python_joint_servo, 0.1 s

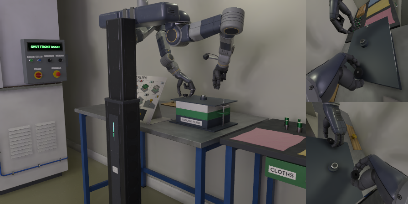R joints 85 97 -111 119 103 -34 -27, 373 -243 1078, 0 0 -100, 65 76 0, 23, tips 16 25 125, 24 64 126, 6 63 125, -10 43 56, -22 42 51. L joints -3 109 -141 118 20 -35 115, 317 -53 1020, 0 0 -100, -58 81 0, 45, tips 15 -17 124, 24 -77 125, 6 -77 125, -10 -41 66, -21 -39 60. Torso joints 732. Base. Camera -962 -1181 1270, 66 73 -17, 74 -67 -1
right.servo_j([1.486, 1.693, -1.935, 2.078, 1.799, -0.590, -0.470])
right.gripper.move(0.023)
right.move_thumb(0.016, 0.025, 0.125)
right.move_index(0.024, 0.064, 0.126)
right.move_middle(0.006, 0.063, 0.125)
right.move_ring(-0.010, 0.043, 0.056)
right.move_little(-0.022, 0.042, 0.051)
left.servo_j([-0.060, 1.907, -2.452, 2.067, 0.341, -0.618, 2.013])
left.gripper.move(0.045)
left.move_thumb(0.015, -0.017, 0.124)
left.move_index(0.024, -0.077, 0.125)
left.move_middle(0.006, -0.077, 0.125)
left.move_ring(-0.010, -0.041, 0.066)
left.move_little(-0.021, -0.039, 0.060)
torso.move(0.732)
base.move(0.000, 0.000, 0.000)

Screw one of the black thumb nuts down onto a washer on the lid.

right.servo_j([1.487, 1.693, -1.934, 2.078, 1.801, -0.591, -0.472])
right.gripper.move(0.008)
right.move_thumb(0.018, 0.041, 0.121)
right.move_index(0.022, 0.053, 0.123)
right.move_middle(0.006, 0.061, 0.124)
right.move_ring(-0.011, 0.042, 0.056)
right.move_little(-0.021, 0.042, 0.052)
left.servo_j([-0.057, 1.784, -2.314, 2.085, 0.542, -0.940, 2.023])
left.move_thumb(0.016, -0.016, 0.124)
left.move_middle(0.007, -0.077, 0.125)
left.move_ring(-0.010, -0.040, 0.065)
